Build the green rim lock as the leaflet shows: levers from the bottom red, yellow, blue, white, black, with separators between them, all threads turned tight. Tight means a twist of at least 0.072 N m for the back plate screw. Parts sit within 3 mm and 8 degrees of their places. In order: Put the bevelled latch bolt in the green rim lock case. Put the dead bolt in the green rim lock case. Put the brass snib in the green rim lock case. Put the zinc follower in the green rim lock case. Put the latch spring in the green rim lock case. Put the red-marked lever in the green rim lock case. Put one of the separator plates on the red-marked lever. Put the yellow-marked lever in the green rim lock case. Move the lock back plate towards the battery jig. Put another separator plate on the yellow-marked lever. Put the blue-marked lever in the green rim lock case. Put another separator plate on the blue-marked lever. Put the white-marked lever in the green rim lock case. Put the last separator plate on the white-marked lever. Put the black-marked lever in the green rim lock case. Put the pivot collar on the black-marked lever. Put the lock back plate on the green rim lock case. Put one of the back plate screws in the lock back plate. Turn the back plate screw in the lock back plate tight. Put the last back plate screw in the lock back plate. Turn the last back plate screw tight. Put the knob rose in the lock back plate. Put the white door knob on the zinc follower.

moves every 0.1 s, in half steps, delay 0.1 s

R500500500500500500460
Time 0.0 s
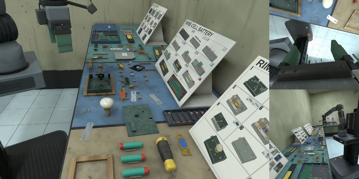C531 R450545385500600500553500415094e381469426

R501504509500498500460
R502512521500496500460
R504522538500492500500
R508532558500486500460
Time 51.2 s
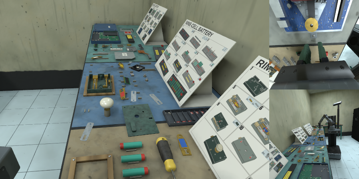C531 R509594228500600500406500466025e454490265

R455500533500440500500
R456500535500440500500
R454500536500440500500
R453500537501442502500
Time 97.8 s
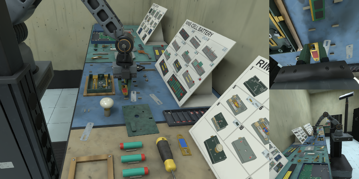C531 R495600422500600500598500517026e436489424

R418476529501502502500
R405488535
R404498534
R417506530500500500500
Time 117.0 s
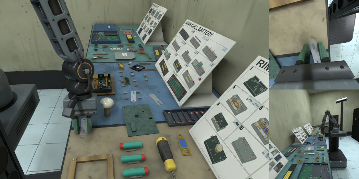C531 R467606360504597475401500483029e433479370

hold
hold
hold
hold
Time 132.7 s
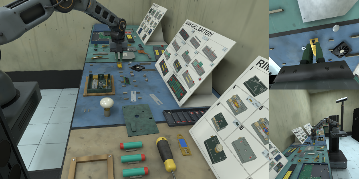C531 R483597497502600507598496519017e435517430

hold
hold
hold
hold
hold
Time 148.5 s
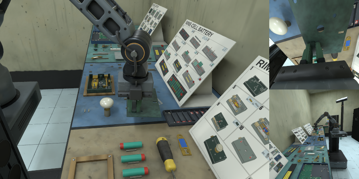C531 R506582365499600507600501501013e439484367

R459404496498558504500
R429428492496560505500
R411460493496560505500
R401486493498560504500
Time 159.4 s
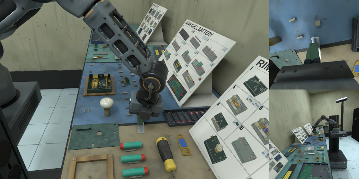C531 R512604373486597520599514504000e455501367

R502502506504494492500
R502502506504492492500
R503502508503492491500
R503502508503492491500
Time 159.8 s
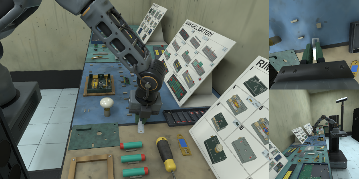C531 R512603374490597523599508510017e454499367

R500502507504492492500
R499504506504494492500
R501510502
R501516502
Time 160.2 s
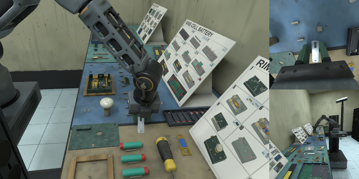C531 R513604376495597525599501516032e453498367

hold
R498506501
hold
hold
R500498500
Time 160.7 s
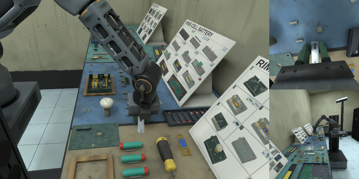C531 R513605376496597525599500516032e454499367

R498492501
hold
R499500503
R499510503
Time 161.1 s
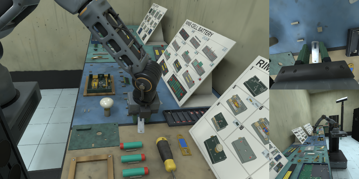C531 R512604376496597525599500516032e453498367

R500512500
R500508500
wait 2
R499498498
R499492498
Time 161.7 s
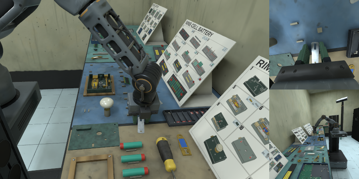C531 R513605376496597526599500516031e454499368

R501498497
R500512500
hold
hold
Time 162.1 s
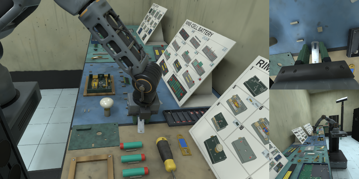C531 R513605376496597526599500516031e454499367

hold
R498502501
R500500500
R499500498
R498500494
R498502494
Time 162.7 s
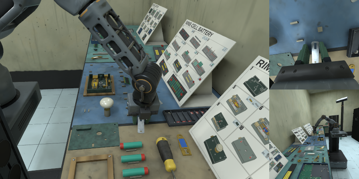C531 R512605376496597526599500516032e454499367

R499504496
R499506498
hold
hold
R499506498500500500495
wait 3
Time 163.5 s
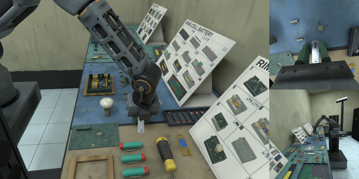C531 R512605375496597526599500516032e454499367

R502506499500500500495
hold
R500506500500500500495
hold
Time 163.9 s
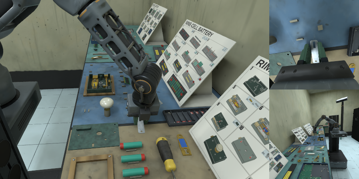C531 R512605375496597526599500516023e454499367

hold
hold
R500506500500500500495
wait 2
R500492500501500502490
R500476500
R500452500
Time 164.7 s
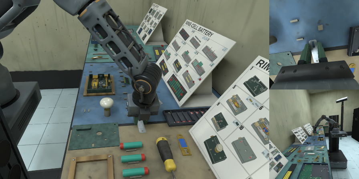C531 R512605375495597526599500516021e453499367

R498434504
R494416509
R485408520
R463424545
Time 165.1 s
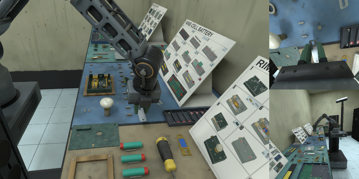C531 R512591376496596526599500516021e447491368

R442448568
R431474583
R427492588500500500500
R429500587
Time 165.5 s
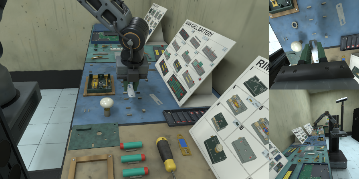C531 R500579389496597526599500516021e434481374

R429500587
R426500587
R426500587
R429500587
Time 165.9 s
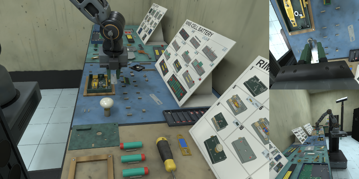C531 R484579409496597525599500516021e424475380

R429504587
R431522581
R439544573500500500500
R461562549
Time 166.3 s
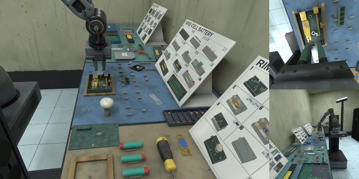C531 R468581427496597525599500516021e417473386

R480568523
R494554509
R499534503
R500516500
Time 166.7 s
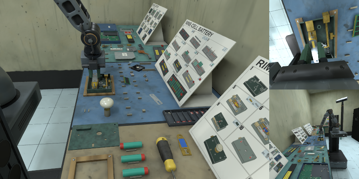C531 R462594434496597525599500516021e422478393

hold
hold
hold
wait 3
R497500509
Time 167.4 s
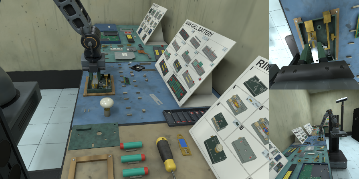C531 R462596434496597525599500516021e424478394

R492500517
R492502520
R494502519
R496502512
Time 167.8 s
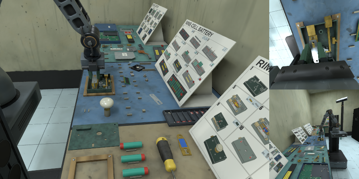C531 R460596438496597525599500516021e423479396

R498504504
R500506500
R500506500
R500508500
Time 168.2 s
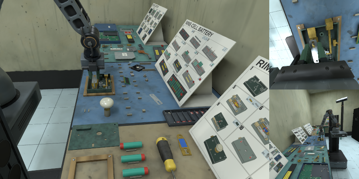C531 R460597439496597525599500516021e424479397

R500508500
R500510500
R500510500
R500512500
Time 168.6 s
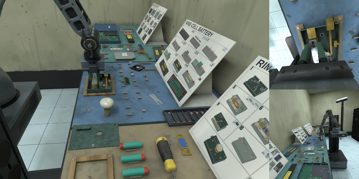C531 R460599439496597525599500515021e425480398

R500512500
hold
hold
hold
R500506500
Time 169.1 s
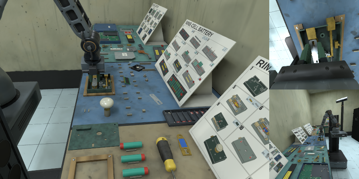C531 R460601439496597525599500516021e426481399

R500510500
R500508500
hold
hold
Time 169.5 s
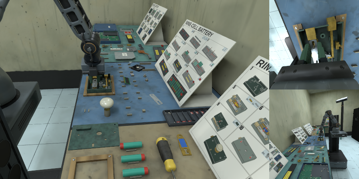C531 R460602439496597525599500516021e427482399

hold
R500500500500500500510
R500500500500500500506
hold
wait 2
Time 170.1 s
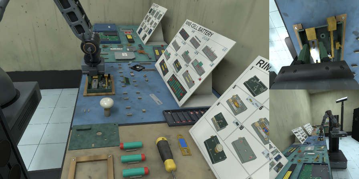C531 R460602439496597525599500516031e427482399

hold
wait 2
R500494500
R500484500
R500472500
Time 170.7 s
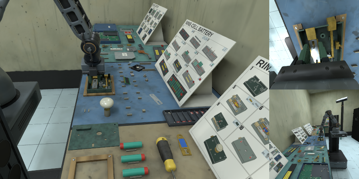C531 R460602439496597525599500516027e427482399

R500462500
R500462500
R500470500
R500484500
